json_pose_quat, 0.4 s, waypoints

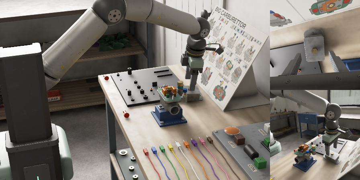R 145 -597 926, 17 6 -98, -97 17 -16, 67. Camera -1285 -23 1649, 87 -22 -44, -26 -96 -3
{"arm": {"position": [0.145, -0.597, 0.926], "rotation": [0.086, -0.643, 0.760, -0.032], "gripper": 0.067}}

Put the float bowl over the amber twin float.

{"arm": {"position": [0.152, -0.597, 0.886], "rotation": [0.088, -0.646, 0.757, -0.036]}}
